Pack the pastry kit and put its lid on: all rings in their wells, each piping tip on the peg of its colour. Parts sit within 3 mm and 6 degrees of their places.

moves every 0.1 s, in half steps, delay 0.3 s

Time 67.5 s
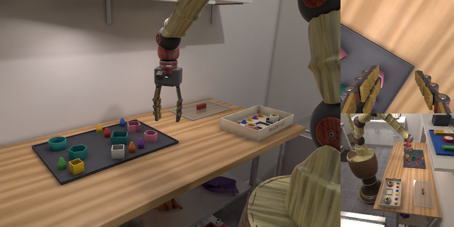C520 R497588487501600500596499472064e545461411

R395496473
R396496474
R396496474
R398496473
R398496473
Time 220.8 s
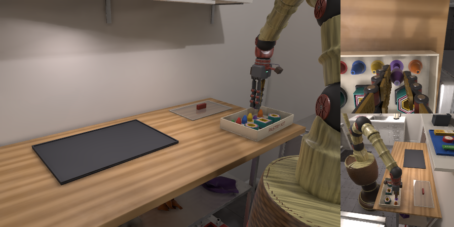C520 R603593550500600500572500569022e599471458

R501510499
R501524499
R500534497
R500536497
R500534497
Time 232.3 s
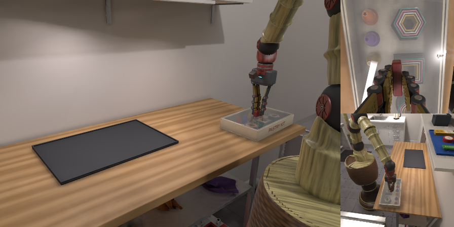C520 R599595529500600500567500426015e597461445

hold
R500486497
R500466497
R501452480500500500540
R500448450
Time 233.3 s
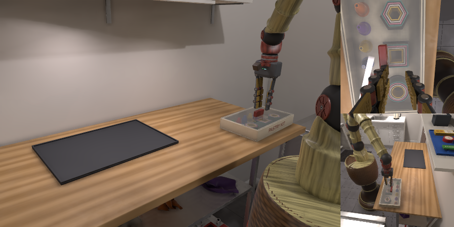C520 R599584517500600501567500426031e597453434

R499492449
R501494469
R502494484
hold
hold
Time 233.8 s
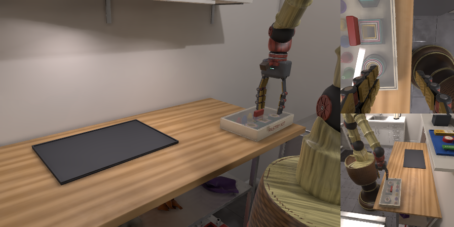C520 R598580497500600501567500426070e596445416

R500498497
hold
hold
R500498497
hold
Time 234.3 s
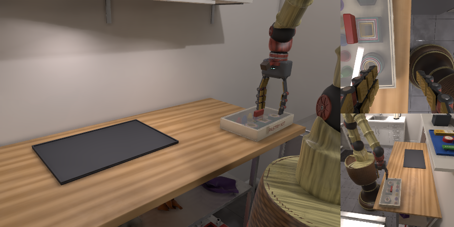C520 R598580496500600500567500426070e596445415

hold
hold
hold
hold
hold
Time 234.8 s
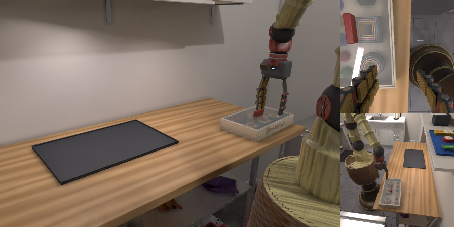C520 R598580496500600500567500426070e596445415

done
